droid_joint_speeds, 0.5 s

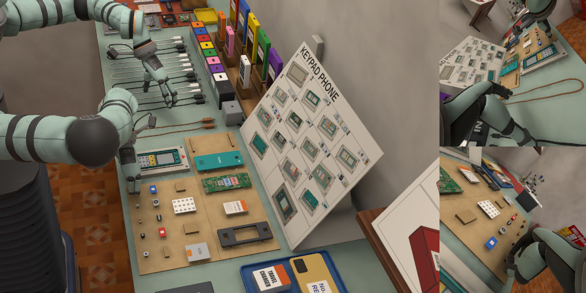R joints 113 63 -103 125 -141 131 -53, 442 -247 16, 0 -5 -100, 0 -100 5, 0, tips 15 32 90, 16 45 91, 5 37 60. L joints 84 51 -52 108 96 -80 40, 546 36 72, 0 0 -100, -57 82 0, 81, tips 13 10 103, 18 -89 104, 3 -90 105. Torso joints 125. Base. Camera 396 -1106 922, 21 71 -67, 97 -25 4

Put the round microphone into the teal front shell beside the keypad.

[0.12, -0.24, 0.12, -0.15, 0.18, 0.12, 0.00, 1.00, 0.000, 0.000, 0.000, 0.000, 0.000, 0.000, 0.000, 0.000, 0.000, 0.00, 0.00, 0.00, 0.00, 0.00, 0.00, 0.00, 0.00, 0.000, 0.000, 0.000, 0.000, 0.000, 0.000, 0.000, 0.000, 0.000, 0.000, 0.000, 0.000, 0.000]
